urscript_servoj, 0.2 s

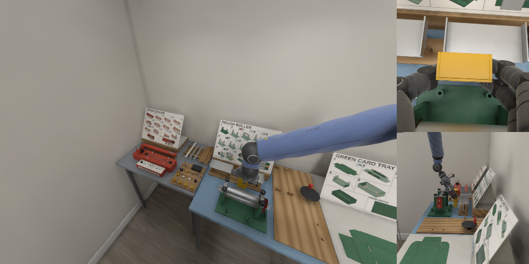R joints 103 15 -126 118 -60 -35 -82, 729 -4 137, 53 2 -85, 2 -100 -1, 52, tips 0 -37 176, 15 37 178, -15 38 178. Torso joints 793. Base. Camera 139 33 828, 75 35 -56, 42 -91 0
servoj([1.7917, 0.2626, -2.1921, 2.0554, -1.0453, -0.6132, -1.4244])
rq_move(168)
set_thumb([0.000, -0.037, 0.176])
set_index([0.015, 0.037, 0.178])
set_middle([-0.015, 0.038, 0.178])
set_torso([0.793])
set_base([0.000, 0.000, 0.0000])

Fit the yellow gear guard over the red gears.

servoj([1.8305, 0.2682, -2.1777, 2.0782, -1.0643, -0.5809, -1.4063])
rq_move(193)
set_thumb([0.000, -0.015, 0.170])
set_index([0.015, 0.019, 0.174])
set_middle([-0.015, 0.020, 0.174])
set_torso([0.795])
set_base([0.000, 0.000, -0.0003])
